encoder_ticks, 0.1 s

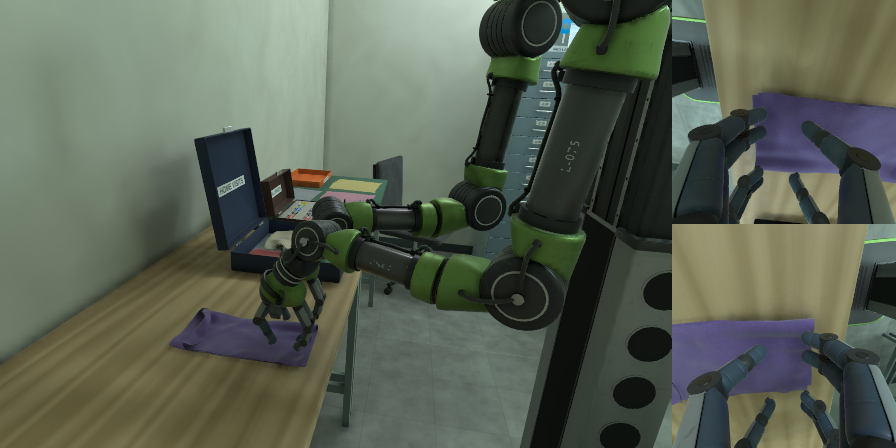R joints -25 0 93 -14 -58 -149, 488 -40 868, -4 8 -100, -100 0 4, 38, tips 0 -28 145, 12 27 147, -12 27 147. L joints -23 -1 94 -13 -57 -152, 490 58 869, -3 -8 -100, 100 1 -3, 37, tips 0 28 145, 12 -26 146, -12 -26 147. Torso joints 745. Base. Camera 291 768 1356, 14 -94 -31, -99 -16 5
1760,2047,3110,1888,1392,347,38,0,-28,145,12,27,147,-12,27,147,1789,2035,3123,1902,1401,323,37,0,28,145,12,-26,146,-12,-26,147,745,0,0,2048

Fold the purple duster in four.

1757,2050,3106,1886,1392,346,38,0,-28,146,12,27,147,-12,27,147,1788,2034,3123,1901,1402,324,38,0,28,145,12,-27,147,-12,-27,147,745,0,0,2048
